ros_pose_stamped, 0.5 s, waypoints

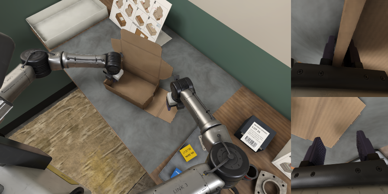R 567 -246 66, 0 0 -100, 65 -76 0, 65. L 575 134 24, 2 23 -97, -5 -97 -23, 21. Base. Camera 193 -299 878, 38 23 -90, 48 -88 -2
right_pose: {position: {x: 0.5667, y: -0.2464, z: 0.0658}, orientation: {x: -0.939, y: -0.344, z: -0.002, w: 0.001}}
right_gripper: {position: 0.0647}
left_pose: {position: {x: 0.5746, y: 0.1343, z: 0.0238}, orientation: {x: -0.993, y: 0.026, z: -0.006, w: 0.117}}
left_gripper: {position: 0.0213}
base: {forward: 0.0000, left: 0.0000, turn_left: 0.000}

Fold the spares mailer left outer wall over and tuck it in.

right_pose: {position: {x: 0.5662, y: -0.2649, z: 0.0594}, orientation: {x: -0.964, y: -0.264, z: -0.002, w: 0.001}}
left_pose: {position: {x: 0.5735, y: 0.1345, z: 0.0213}, orientation: {x: -0.994, y: 0.026, z: -0.003, w: 0.107}}
left_gripper: {position: 0.0196}
base: {forward: 0.0001, left: -0.0001, turn_left: 0.000}
